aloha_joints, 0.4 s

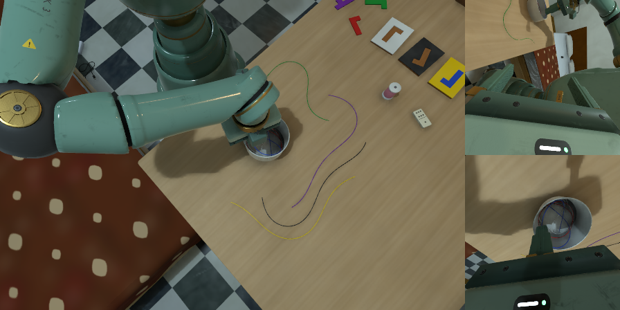R joints 47 84 -68 119 94 -80 114, 338 -413 72, 0 0 -100, 81 59 -1, 0. L joints 62 43 -72 105 143 -70 4, 372 34 191, -37 -82 -43, -61 -14 78, 110. Torso joints 319. Camera 387 -608 666, -13 23 -96, 97 23 -8
[1.080, 0.755, -1.263, 1.833, 2.498, -1.215, 0.069, 1.00, 0.822, 1.475, -1.194, 2.077, 1.637, -1.395, 1.990, 0.00, 0.319]

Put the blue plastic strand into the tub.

[1.079, 0.756, -1.263, 1.834, 2.498, -1.214, 0.068, 1.00, 0.852, 1.323, -1.286, 1.986, 1.532, -1.375, 2.530, 0.00, 0.319]
